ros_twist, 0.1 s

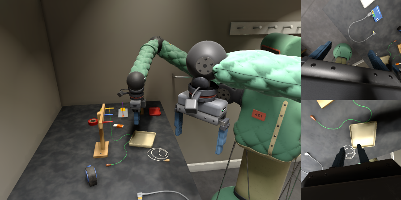R 576 -497 170, 0 0 -100, -80 -60 0, 36. L 781 -53 369, 0 0 -100, 0 -100 0, 110. Camera 1196 156 684, -68 -61 -41, -67 74 0

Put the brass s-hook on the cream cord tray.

right_twist: {linear: {x: 0.022, y: -0.057, z: 0.222}, angular: {x: -0.01, y: 0.02, z: 0.32}}
right_gripper: {position: 0.036}
left_twist: {linear: {x: -0.002, y: -0.004, z: 0.001}, angular: {x: 0.00, y: 0.00, z: 0.00}}
left_gripper: {position: 0.110}
